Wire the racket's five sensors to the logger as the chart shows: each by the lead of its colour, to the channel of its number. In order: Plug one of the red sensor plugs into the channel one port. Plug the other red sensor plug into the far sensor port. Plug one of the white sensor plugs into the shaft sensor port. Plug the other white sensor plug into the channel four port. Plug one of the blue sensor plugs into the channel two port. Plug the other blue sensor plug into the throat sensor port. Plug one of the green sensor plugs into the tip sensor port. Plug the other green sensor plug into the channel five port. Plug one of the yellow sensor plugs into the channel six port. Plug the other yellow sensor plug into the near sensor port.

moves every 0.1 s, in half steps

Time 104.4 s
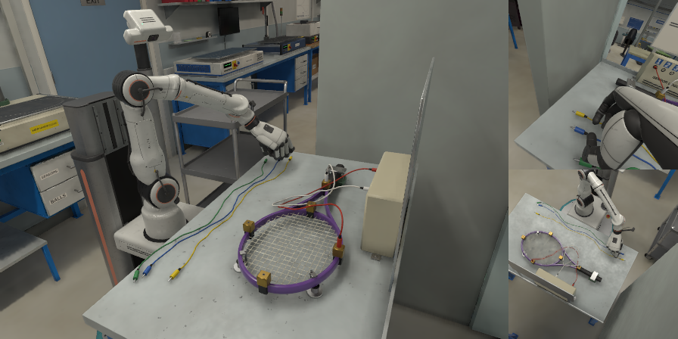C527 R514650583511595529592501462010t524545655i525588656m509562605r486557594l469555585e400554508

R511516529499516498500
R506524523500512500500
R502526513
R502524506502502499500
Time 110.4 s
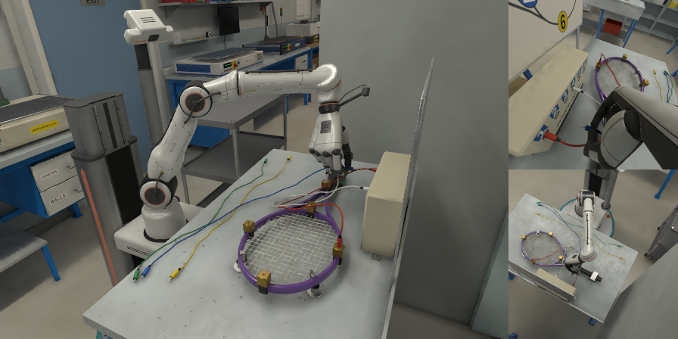C527 R567626494540591511453531417000t524552655i526578657m510565589r486561579l469559572e447566513

R536512478500506500500t501508497i502493497
R535508480500506500500t501509496i502492496
R532504483t501510495i501491495
R529502482t501511495i501490495
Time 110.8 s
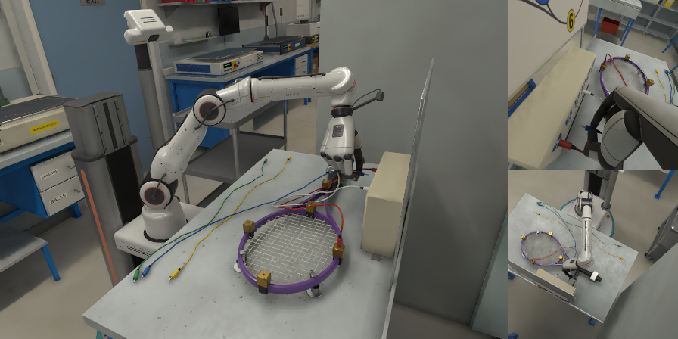C527 R574628490539591510450530419000t524552655i526578657m510565589r486561579l469559572e458572512

R525498483500500497500t502512494i502489494
R520498486t501510495i502490495
R518498490t501509496i501492496
R514498492t501505498i501495498
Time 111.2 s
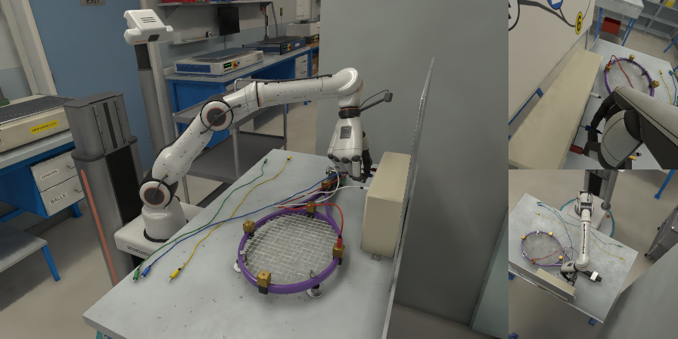C527 R579628487540591510450531419000t524552655i526578657m510565589r486561579l469559572e463577511

R510498493
R507496495
R503498498
R502498496t501507497i501493497
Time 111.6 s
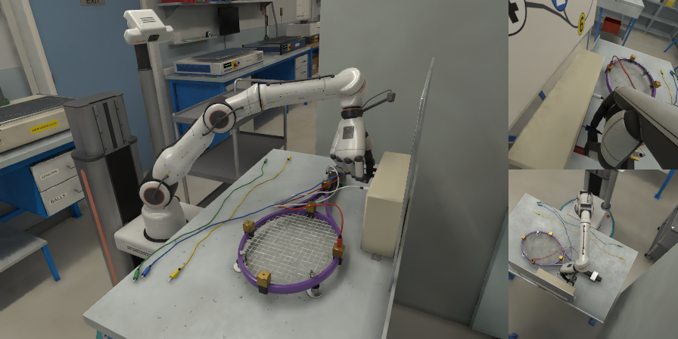C527 R581628486540591510450531419000t524552655i526578657m510565589r486561579l469559572e465579510

R500498497t501508496i501492496
Rt502509495i502491495
Rt502510495i502490495
Rt502513494i502487493m500499501
Rt503517491i503483490
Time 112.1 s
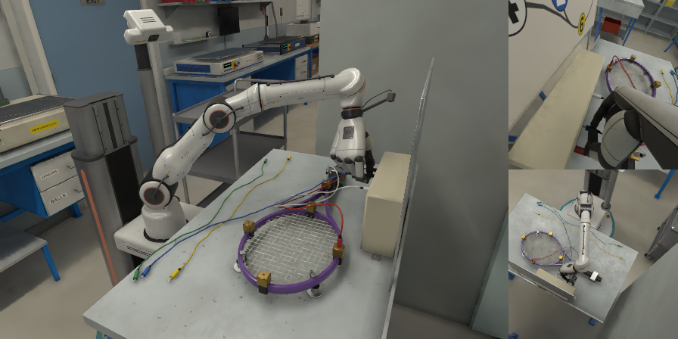C527 R581628486540591510450531419000t524553655i526578657m510565589r486561579l469559572e465579510

R500498497t503518491
R504498495
R505498494
R507498495
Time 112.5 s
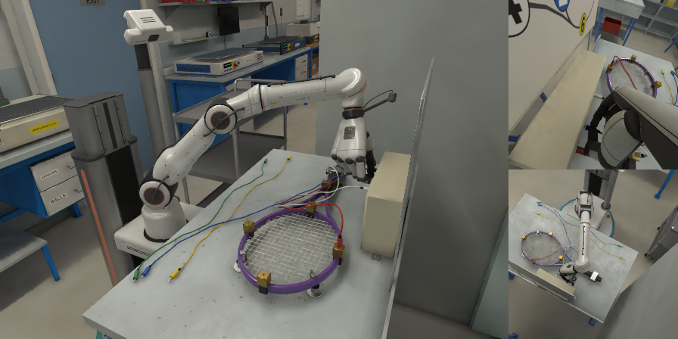C527 R582628486540591510450531419000t524553655i527578657m510564589r486561579l469559572e466580510

R508496494
R509498491
R510498490
R512496489
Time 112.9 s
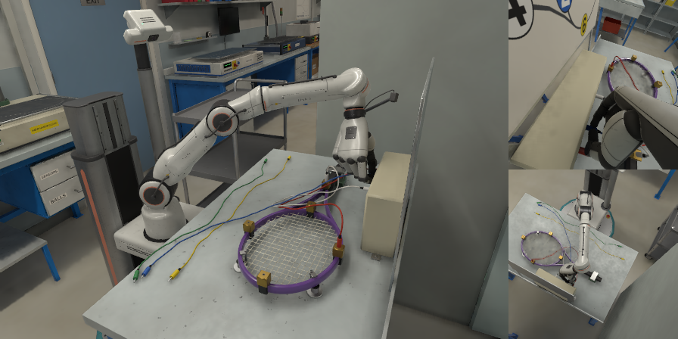C527 R583628485540591510450531419000t523554654i527578657m510564589r486561579l469559572e468582510

R511498492
hold
R507498493
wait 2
R509498491
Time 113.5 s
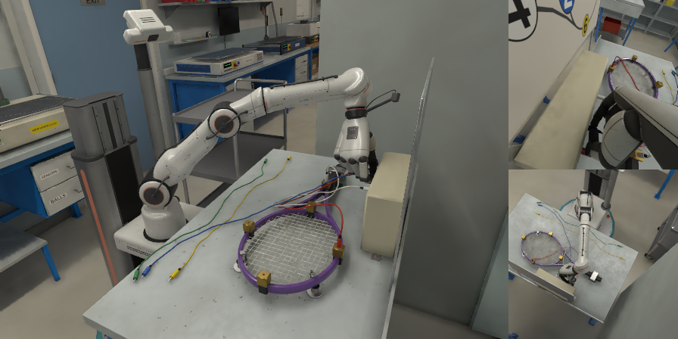C527 R584628485541591510450531419000t522554654i527578657m510564589r486561579l469559572e469583510

R509500489
hold
hold
R501500494t504513494i502486493
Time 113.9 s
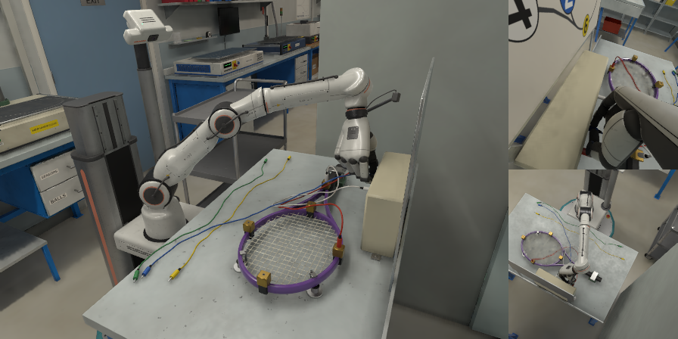C527 R584628485541591510450531419000t521554654i527578657m510564589r486561579l469559572e469583510

R493500497t502504498i501495498
R492500499t500499500i500501500
Ri500502500
Rt499499499i500503500
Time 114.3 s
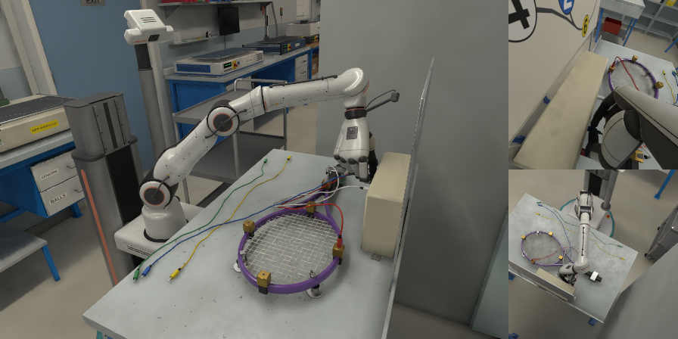C527 R583628485541591510451531419000t522552655i527580657m510564589r486561579l469559572e468581510

Rt500498499i500503500
Rt500495500i499506500m500499502r500499502l500499502
R496496501t501492501i498507499m500499508
R490488500t502493501m499499508r500497508l501497507
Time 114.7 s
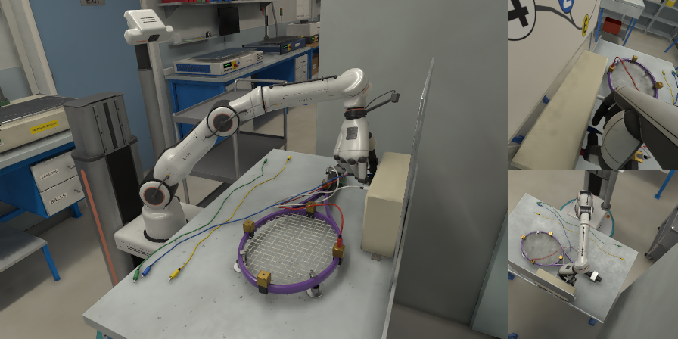C527 R583628485540591510450531419007t522547654i526586657m510562593r486560581l468559574e468581510

R482476498t502498500m499500509r500498506l501499504
R465462495500502500500t501501500m500500503l501498507
R446456489498506501500m500500503r500498505l501499506
R417468480498516504500m500500503
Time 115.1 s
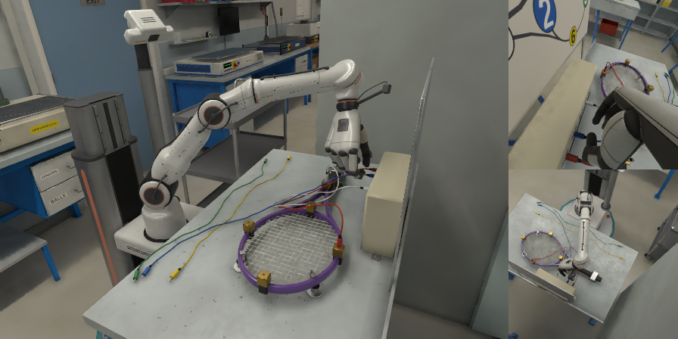C527 R574620483541591508448530420010t524545655i525588656m509562601r486557590l469556583e461575510

R393488473499524506500r500499504
R378502466499528508500m500500503r500500503l501500501
R374510464497530510500m500500503r500501502
R377518464495532511500
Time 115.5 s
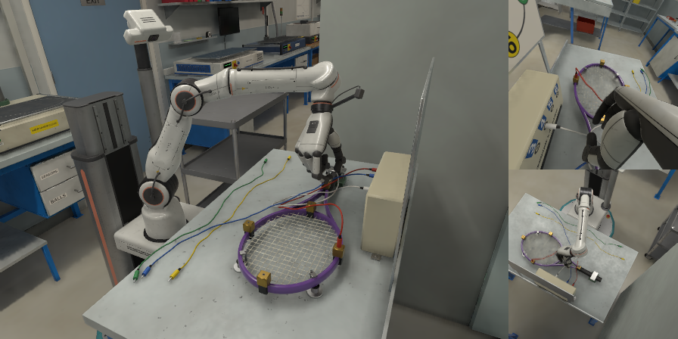C527 R548621475538592498431527433009t524545655i525588656m509562604r486556593l470556584e442563509

R378518461496532512500r500501501
R378518461496532512500
R378518461496532512500
R376520462496532512500
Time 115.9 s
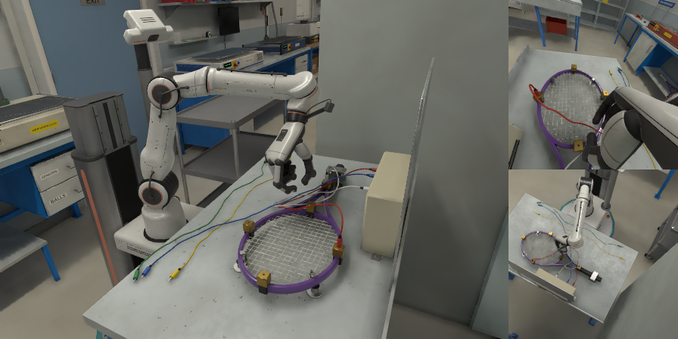C527 R525625468532594489418522448009t524545655i525588656m509562605r486557594l470556584e426557508

R378518461496532512500
R378518461496532512500
R379518463498530514500
R378520461498530514500
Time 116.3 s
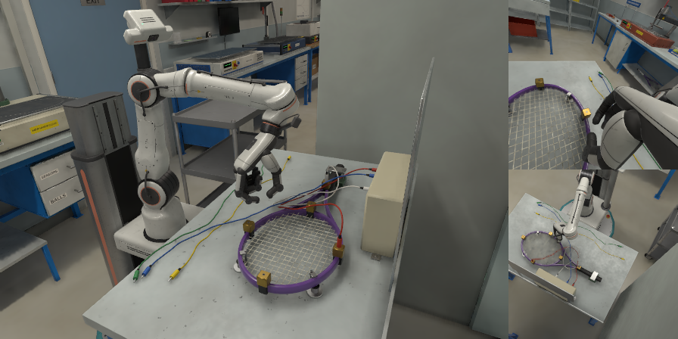C527 R495630458521596480406514469009t524545655i525588656m509562605r486557594l470556584e412555509

R380520462496532512500
R380520462496532512500
R379518460496530512500
R382518461496530512500
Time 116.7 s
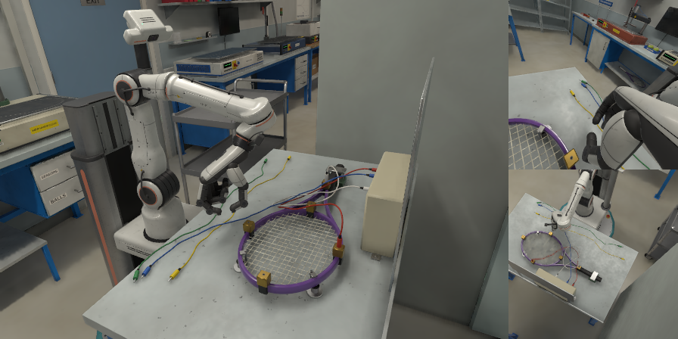C527 R468634449510596475401508490009t524545655i525588656m509562605r486557594l470556584e401554512

R382518461498530514500
R381520459498530514500
R384520459496528512500
R390520462496528512500
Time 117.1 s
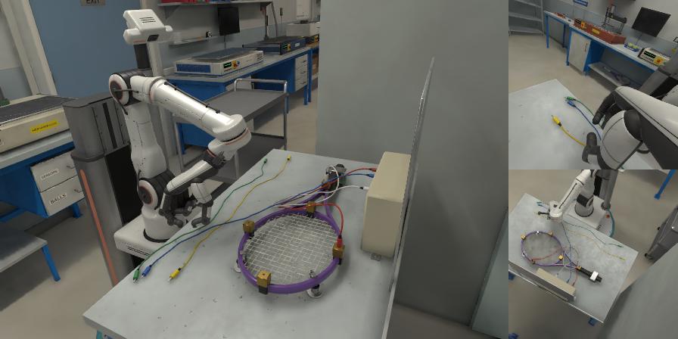C527 R445638441499596473400502509009t524545655i525588656m509562605r486557594l470556584e395555517

R398520462498526514500
R413524463499522513500
R434530465498518511500
R457534469497514510500
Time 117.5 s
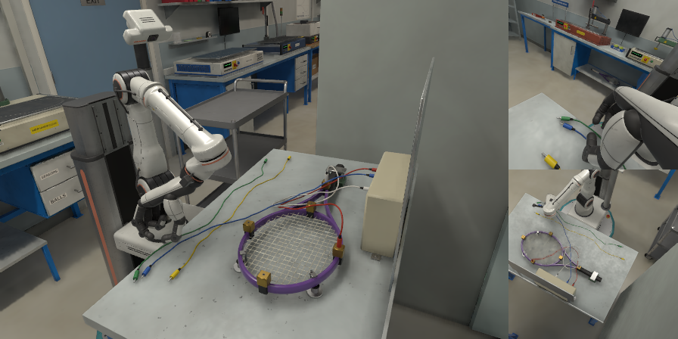C527 R424644433487596473404495526009t524545655i525588656m509562605r486557594l470556584e397555518

R477534474497510507500
R491526480
R496516488
hold
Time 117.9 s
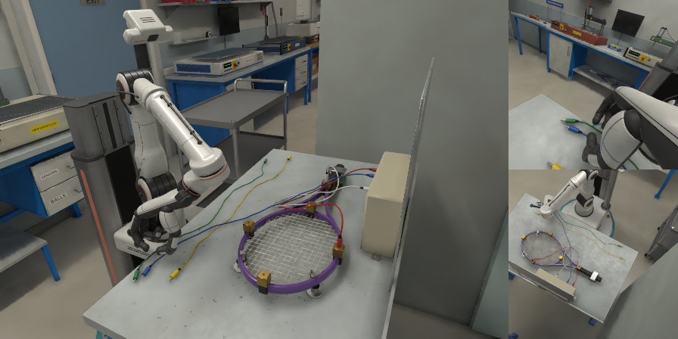C527 R422650429484595473405493529009t524545655i525588656m509562605r486557594l470556584e401554514

R499500498
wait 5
R501500502
hold
hold
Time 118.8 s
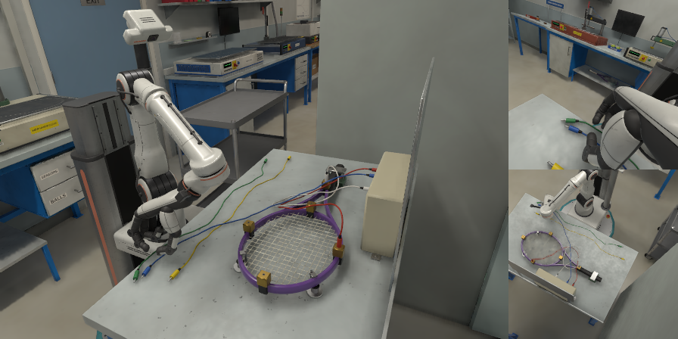C527 R422649429485595473405493529009t524545655i525588656m509562605r486557594l470556584e401554514

R500500500
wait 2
R498500494499502498500
R498502487499506496500
R496506476498510494500
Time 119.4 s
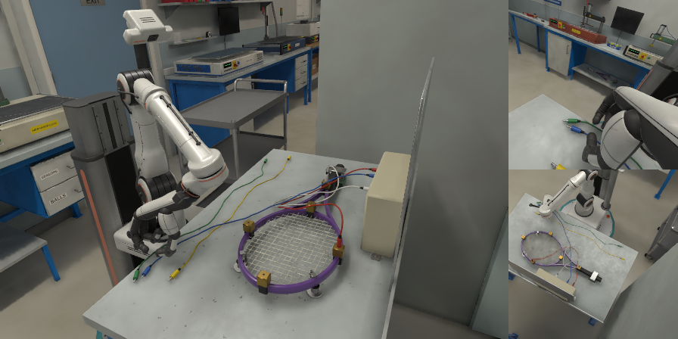C527 R422650428485595473405494531009t524545655i525588656m509562605r486557594l470556584e402554513

R493510469497512492500
R493514469497510492500
R496518473498508494500
R497522485
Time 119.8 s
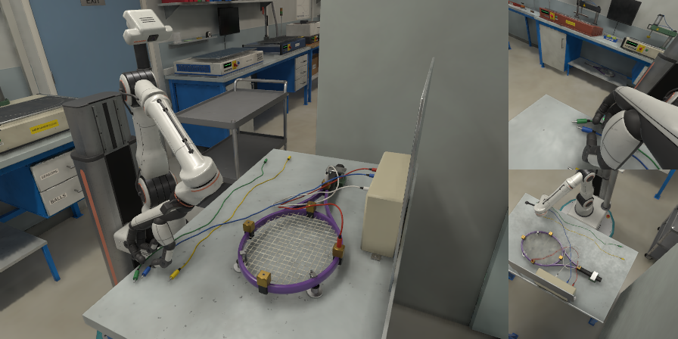C527 R420654421488595472408500539009t524545655i525588656m509562605r486557594l470556584e405554509

R498522494
R499514498
R500508500
R503504500
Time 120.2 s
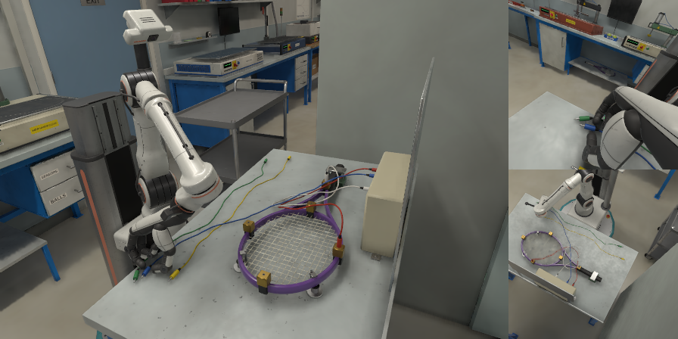C527 R420657420488595472408500539009t524545655i525588656m509562605r486557594l470556584e407554507

R506502498t500503500i500498500
R506504498t500505500i500495501
R504506499
R503506500t501504500i501495500
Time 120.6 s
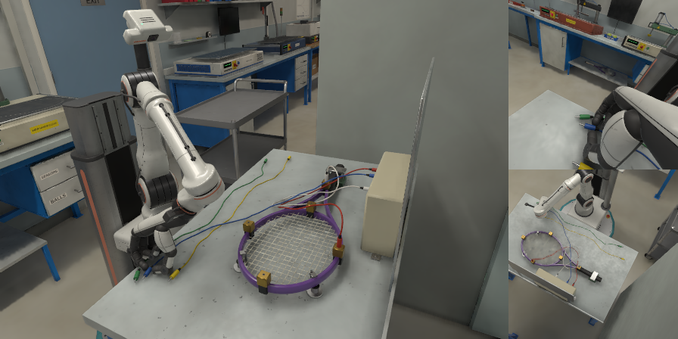C527 R422658420488595472408500539003t524549655i525584657m509562605r486557594l470556584e407554506

Rt500502500i501494500
Rt500502500
Rt499502500i500495500
Rt500501499i500498499
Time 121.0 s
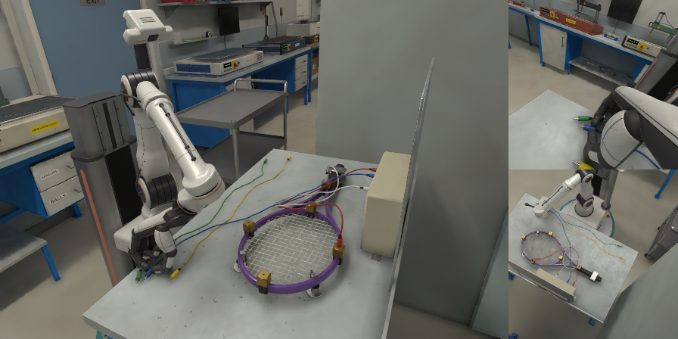C527 R422658420488595472408500539000t525551654i526580657m509562605r486557594l470556584e407554506

Rt500506498i501493497m500500497r500500497l500500497
Rt501510495i502489494m500500495r500500496l501500496
Rt501511495i502488494r500500496
Rt501511495m500500495r500500496l501501496
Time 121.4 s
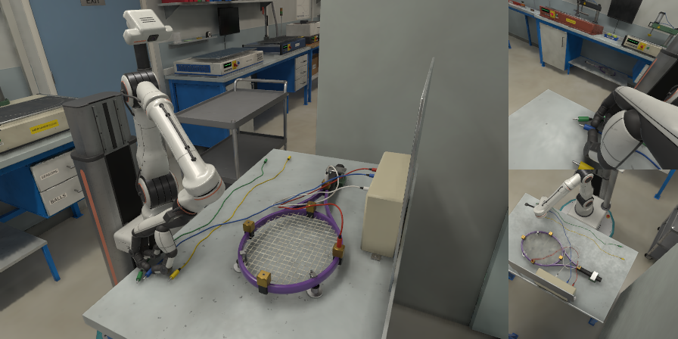C527 R422658420488595472408500539000t525552654i526577656m509562600r486557590l470556581e407554506

Rm500500496r500500496
Rm500500496r500501496l501501497
Rm500500496r500501496l500501497
Rm500500496r500501496l500501497
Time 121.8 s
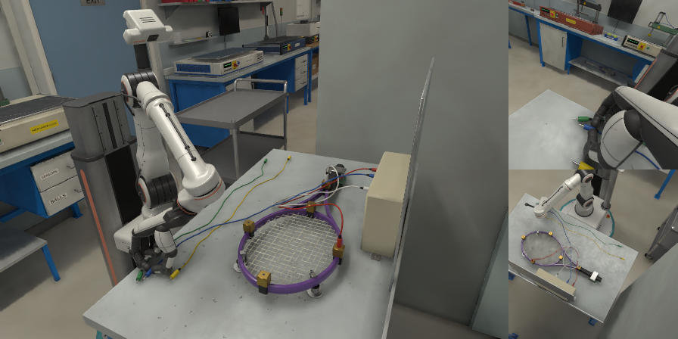C527 R422658420488595472408500539000t525552654i526577656m509562594r486558584l470558576e407554506

R500494500t501511495m500500496r499501496l500501497
R504482499500502500500m500501496r499501497l500501497
R510462500501504494500t501510496i502491496r499501497
R517448507505508489500t500506498i501494498m500502498r500502498l500501498
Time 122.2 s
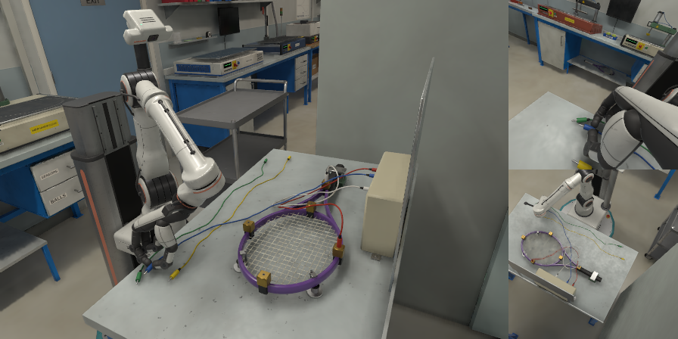C527 R423652420490596473409502541000t525552654i526578656m509563590r486559580l469559573e407554507

R527442525509514481500t500505498i501495498l500501499
R539444541512518475500t500506497i501494497r500502499
R545450554512522472500t500508496i501493496
R550458560512522472500t501509496i502492496
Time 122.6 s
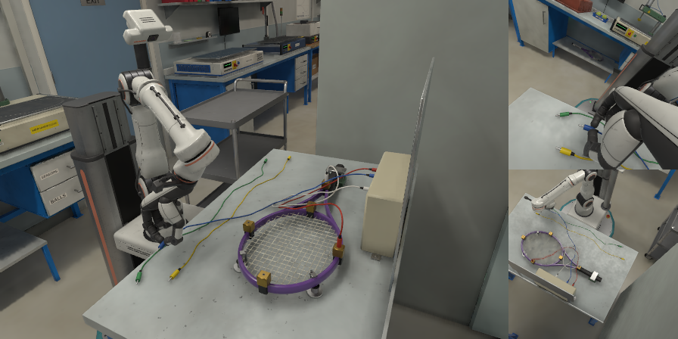C527 R433641430505598481417515554000t524552654i526578656m509564589r486561579l469560572e403554512

R551464562514522471500t501510495i502491495
R551464566515522470500t501511495i502490494
R553466565515522470500t501512495i501489494
R553468565514520471500i502489494
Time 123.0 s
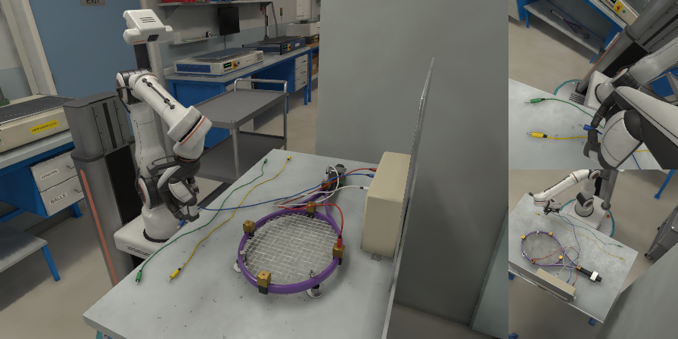C527 R446633445523596488432525569000t524552654i526577656m509564589r486561579l469560572e399554518

R555470564514520471500
R556470566514522468500
R559472564514522468500
R560472561514520468500
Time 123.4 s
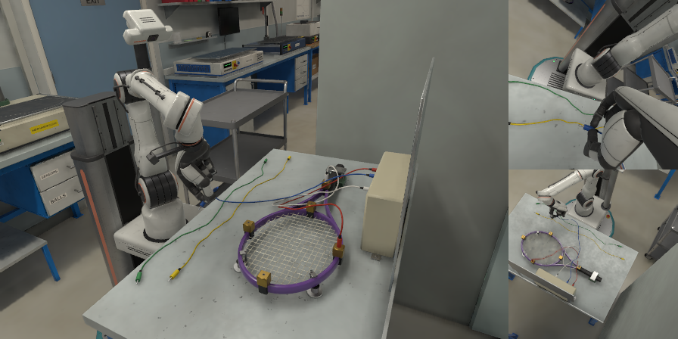C527 R457627457540591490448531580000t524552655i527578656m509564589r486561579l469560572e394556525

R565472557514520468500
R568474552517522469500
R576478542516522467500
R581482531514520468500
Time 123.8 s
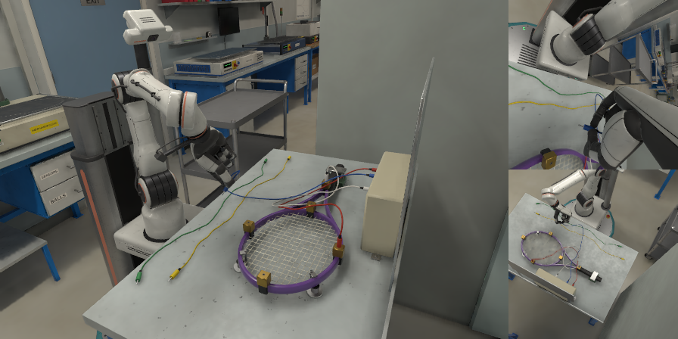C527 R476620469559580491472531591000t524552655i527578656m509564589r486561579l469560572e390557530

R586484518514520468500
R587488502513522466500
R587492492513522466500
R588494490513522466500
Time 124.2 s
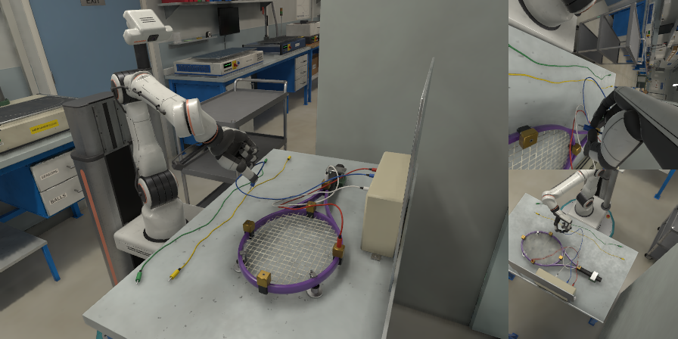C527 R496618469573567488493525597000t524552655i527578656m509564589r486561579l469560572e391557528

R591494490511522468500t502512494
R589492494510522466500
R589492498512522465500
R589492501513522466500
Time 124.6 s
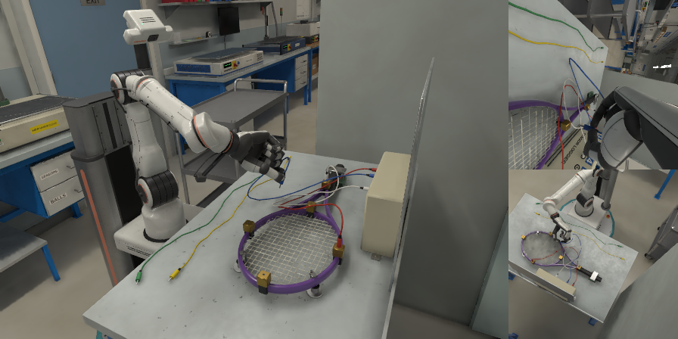C527 R517615468584551480514515598000t525552655i527578656m509564589r486561579l469560572e392556524

R587496505511522468500
R578502507508520470500
R562512505509516474500
R544526503507514478500
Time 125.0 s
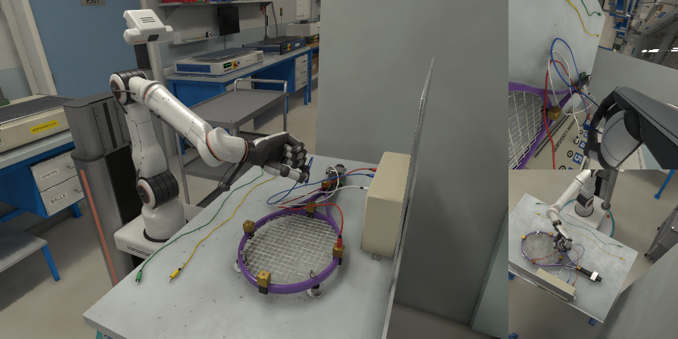C527 R534616468589537472529504596000t525552655i527578656m509564589r486561579l469560572e394555520

R524534503504510485500
R508536501504506488500
R501530502503504493500
R500520500500502497500t502511494i501490495
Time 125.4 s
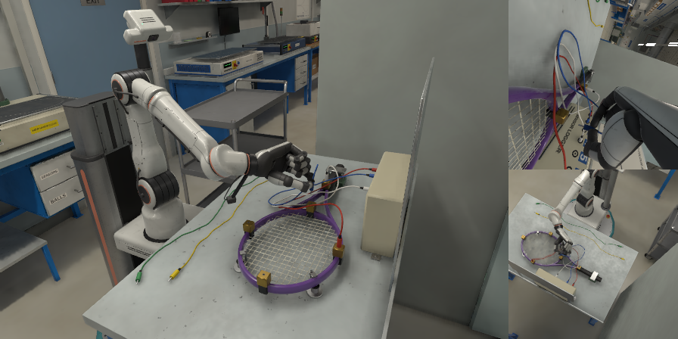C527 R536622469589532468534500594000t525552655i527578656m509564589r486561579l469560572e396555518

R498508501t502512494i501489495
Rt502509496i501492497
Rt501506497i500495498m500500499r499501499
hold
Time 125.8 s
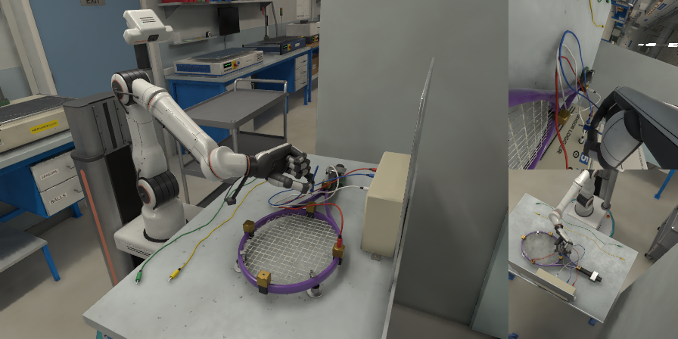C527 R536623469590531468534500594000t525552655i526578657m509564589r486561579l469560572e396555517

hold
R499502498
R499506498502500499500
R497514500502500496500
